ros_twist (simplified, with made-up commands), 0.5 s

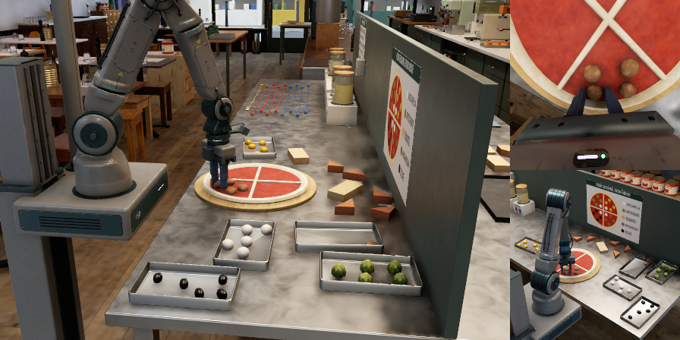R 340 158 35, 0 0 -100, 70 -72 0, 36. Base. Camera 607 -1195 564, -11 94 -34, 99 12 0

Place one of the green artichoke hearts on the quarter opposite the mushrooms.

twist: {linear: {x: 0.015, y: -0.020, z: 0.071}, angular: {x: 0.00, y: 0.00, z: -0.06}}
gripper: {position: 0.036}
cmd_vel: {linear: {x: 0.000, y: 0.000}, angular: {z: 0.000}}
